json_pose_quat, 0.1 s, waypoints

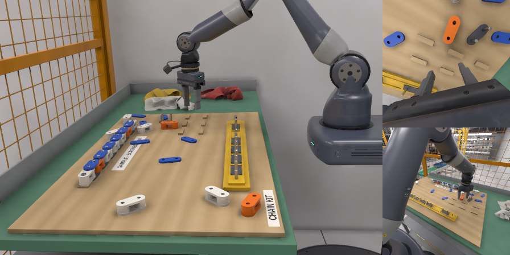R 573 -112 95, 0 0 -100, 66 -75 0, 60. Base. Camera 398 1256 422, 13 -95 -29, -99 -12 -5
{"arm": {"position": [0.573, -0.112, 0.095], "rotation": [0.002, -0.936, -0.353, 0.001], "gripper": 0.060}, "base": [0.000, 0.000, 0.000]}

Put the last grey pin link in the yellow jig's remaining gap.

{"arm": {"position": [0.607, -0.127, 0.095], "rotation": [-0.003, -0.905, -0.426, -0.002]}}
